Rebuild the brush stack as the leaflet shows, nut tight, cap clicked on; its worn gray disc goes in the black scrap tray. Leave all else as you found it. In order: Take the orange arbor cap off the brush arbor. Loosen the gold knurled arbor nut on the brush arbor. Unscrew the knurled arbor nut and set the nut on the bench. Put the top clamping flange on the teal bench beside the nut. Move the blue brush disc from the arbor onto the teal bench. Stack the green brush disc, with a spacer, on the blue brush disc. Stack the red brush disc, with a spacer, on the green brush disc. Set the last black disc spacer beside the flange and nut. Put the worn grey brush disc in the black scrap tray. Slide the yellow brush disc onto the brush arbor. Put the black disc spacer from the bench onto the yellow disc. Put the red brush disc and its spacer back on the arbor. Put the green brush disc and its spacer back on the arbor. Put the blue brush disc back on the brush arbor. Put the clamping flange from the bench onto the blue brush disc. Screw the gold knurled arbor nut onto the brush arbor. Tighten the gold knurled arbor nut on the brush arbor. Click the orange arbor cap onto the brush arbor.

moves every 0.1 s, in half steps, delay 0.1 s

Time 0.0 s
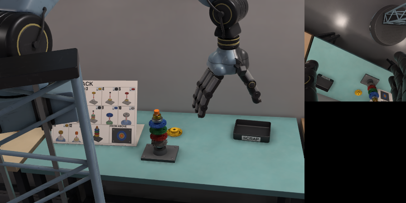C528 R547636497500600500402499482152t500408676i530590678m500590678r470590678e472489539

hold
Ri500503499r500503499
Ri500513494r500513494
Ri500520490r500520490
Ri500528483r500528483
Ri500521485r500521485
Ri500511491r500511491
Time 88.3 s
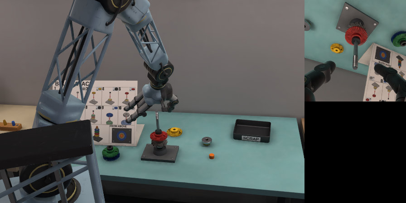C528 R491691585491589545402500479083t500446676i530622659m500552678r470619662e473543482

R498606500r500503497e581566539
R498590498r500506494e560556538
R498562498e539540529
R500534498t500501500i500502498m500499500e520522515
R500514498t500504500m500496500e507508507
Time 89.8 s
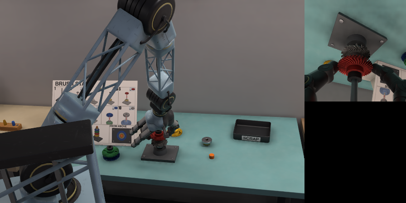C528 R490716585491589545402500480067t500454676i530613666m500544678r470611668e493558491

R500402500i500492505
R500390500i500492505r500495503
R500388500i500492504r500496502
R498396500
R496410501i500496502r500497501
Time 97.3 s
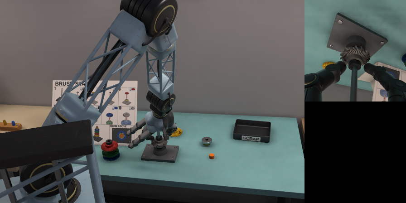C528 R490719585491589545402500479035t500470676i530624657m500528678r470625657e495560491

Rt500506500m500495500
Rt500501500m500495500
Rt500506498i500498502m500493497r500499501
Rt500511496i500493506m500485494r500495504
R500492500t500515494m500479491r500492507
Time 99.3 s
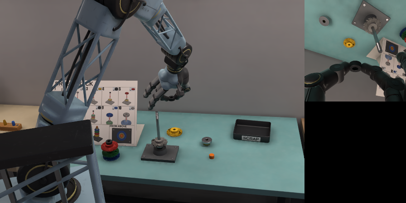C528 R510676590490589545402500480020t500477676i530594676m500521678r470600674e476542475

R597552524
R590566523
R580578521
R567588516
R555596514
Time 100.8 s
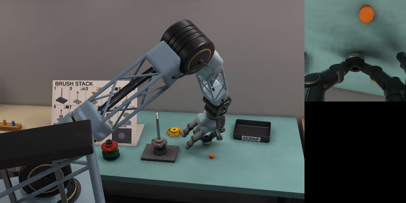C528 R543732598490589545402500480020t500477675i530594676m500521678r470594676e518588492

Rt500513495m500479492
R500502500
R500500500500500500500
hold
hold
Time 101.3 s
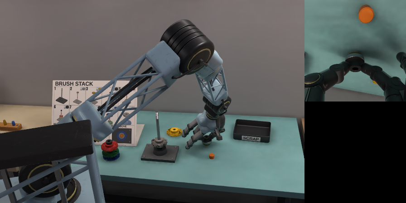C528 R543732598490589545402500480020t500477675i530594676m500521678r470594676e518588492

hold
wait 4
R500500500
Rt500507498m500489497
Rt500501500m500499500
Rt500499500m500501500
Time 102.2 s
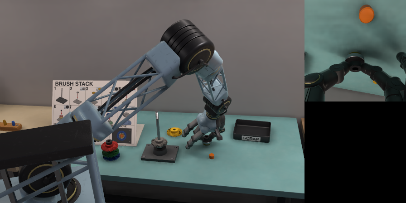C528 R543732598490589545402500480020t500477675i530594676m500521678r470594676e518588492

hold
Rt500499500
Rt500499500i500502499m500501500r500502499
Rt500496500i500504498m500505500r500504498
Rt500495500
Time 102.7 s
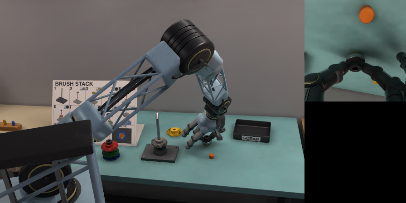C528 R543732598490589545402500480024t500475676i530594676m500523678r470595676e518588492

Ri500506498m500505500r500506498
Rt500498500i500516492m500502500r500516492
Ri500519489r500519489
Ri500516489r500516489
Ri500512490r500511491
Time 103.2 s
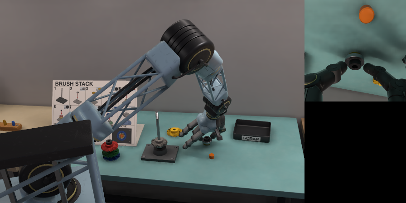C528 R543732598490589545402500480034t500471676i530611668m500528678r470611668e518588492

Ri500508493r500508493
Ri500506495
R500496500r500503497
R500476500
R498452500500500498500t500498500m500502500r500501499
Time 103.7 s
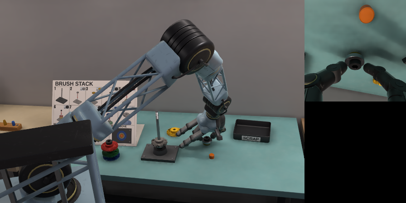C528 R543732598490589545402500480034t500471676i530624657m500528678r470623658e518588492

R492422497t500494500m500505500
R481406497t500491500m500508500
R471398492t500489500m500510500
R456400488t500488500m500511500
R444406488t500488500m500512500
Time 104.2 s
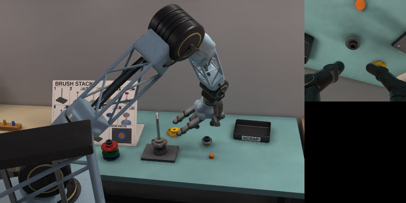C528 R541715597492589545402501480046t500465676i530624657m500534678r470624657e510574487

R435412485t500488500m500512500e434426477
R427418483t500489500m500510500
R420424481
R418430480t500496500
R414436478
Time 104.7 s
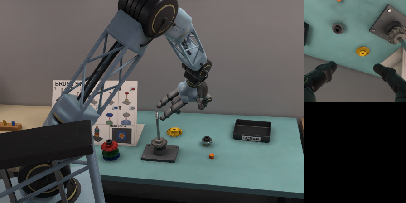C528 R523691593492589545402501480080t500447676i530624657m500551678r470624657e493555481

R408444477
R403454476
R406474478
R414494480
R435522485
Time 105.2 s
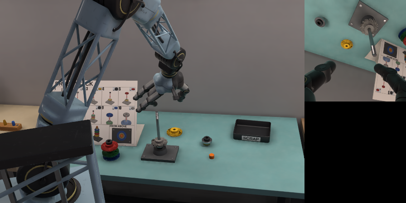C528 R500678587492589545402502480082t500446676i530624657m500552678r470624657e475542474

R460548492
R481578497
R496596499
R498608498
R500610500
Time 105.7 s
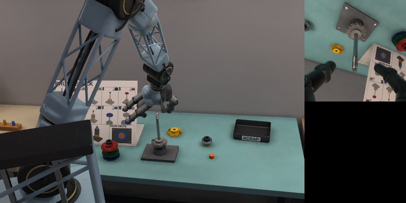C528 R490692585491589545402501480082t500446676i530624657m500552678r470624657e479545478

R500610500
R500606498
R500592498
R500572498
R500544500
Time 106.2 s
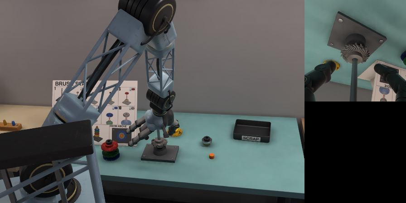C528 R490719585491589545402500479082t500446676i530624657m500552678r470624657e495560491

R500524498t500502500m500498500
R500508500t500505500m500495500
R500504498t500508500m500491500
R500502500t500505500m500495500
Rt500505500m500495500
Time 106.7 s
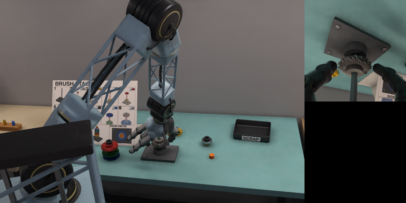C528 R490725585491589545402500480074t500450676i530624657m500547678r470624657e498565495

Rt500502500m500496500
Rt500508499i500495504m500487498r500497503
Rt500514498i500493506m500479496r500494505
R500490500t500516497i500492506m500477495r500493506
R500472500t500517497i500492506m500477495r500492506
R500444500i500492506r500492506
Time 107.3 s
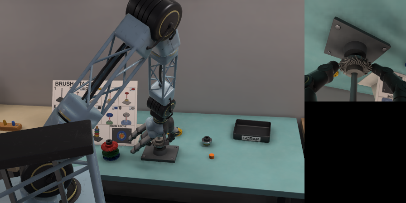C528 R490724585491589545402501480067t500453676i530617663m500543678r470618662e498564495

R498414500i500492505m500476495r500492506
R498394500i500492505r500492505e440432450
R500386500i500492505r500492505e432432447
R500384500i500492505r500492505
R500386500i500492504r500492505
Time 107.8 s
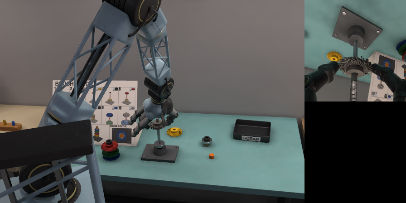C528 R490701585492589545402501480067t500453676i530605671m500543678r470606670e485551485

R500396500i500491504r500492504
R500414500
R517438504498502502500i500496502r500495502
R540460512494506501500
R570482520492508499500
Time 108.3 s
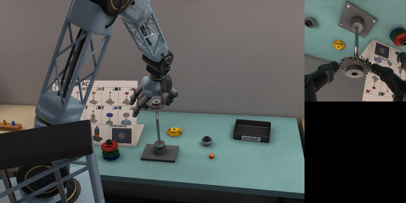C528 R492679585492589544402500481067t500453676i530595676m500543678r470597675e471540474

R593494527490510497500
R607502529488514498500
R612508530488514498500
R610514530488514498500
R612516530488514498500e537540561
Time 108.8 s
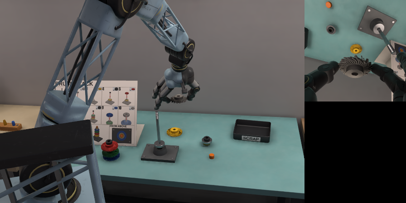C528 R517679592496593536400500491067t500453676i530595676m500543678r470596676e476545483

R612520530488514498500
R610522530488514498500
R607526529488514498500
R607528529488514498500
R606534531488514498500
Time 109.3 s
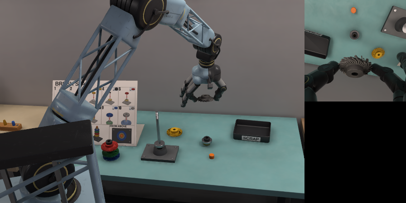C528 R542684598499597526400499501067t500453676i530595676m500543678r470596676e488557497

R606536531488514498500
R605540529488514498500
R603544529488514500500
R599552528488514500500
R593556525488514500500e529612575
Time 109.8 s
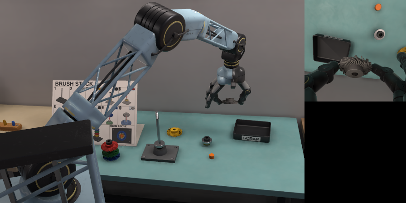C528 R572694606501599514401499515067t500453676i530595676m500543678r470596676e501579513

R582558522490512499500e516612579
R566556523492510499500
R557558518492510499500
R548564513492510499500
R534576511492510499500
